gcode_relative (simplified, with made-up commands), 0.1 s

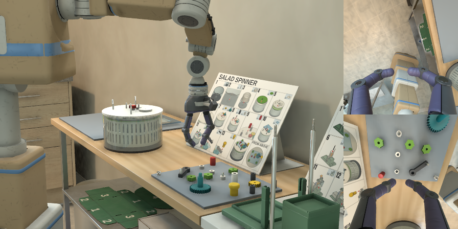R 148 -570 100, 0 0 -100, -65 76 0, 20, tips 0 -19 146, 0 18 146. L 480 176 252, -2 1 -100, 32 -95 -2, 26, tips 0 22 130, 0 -21 130. Base. Camera -1343 -745 500, 96 17 -21, 17 -99 -1

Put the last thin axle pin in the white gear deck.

T1 G91 G1 X-15.4 Y-7.7 Z-4.4 A0.1 B0.1 C-2.9 S20.1
T2 G91 G1 X-0.6 Y0.2 Z0.0 A0.0 B0.0 C0.0 S27.0
